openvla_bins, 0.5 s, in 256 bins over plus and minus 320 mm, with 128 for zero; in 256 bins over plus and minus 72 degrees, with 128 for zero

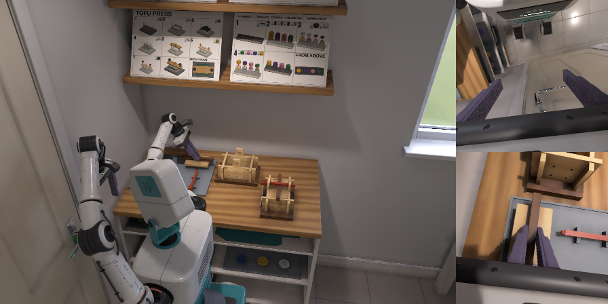R -165 29 2015, 51 75 43, -16 57 -81, 17. L -437 191 1348, 1 82 58, -24 56 -79, 128. Base. Camera 1242, -1 -82 -58

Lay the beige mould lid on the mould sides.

146 98 98 128 129 129 2 128 128 128 128 128 128 255 128 128 128
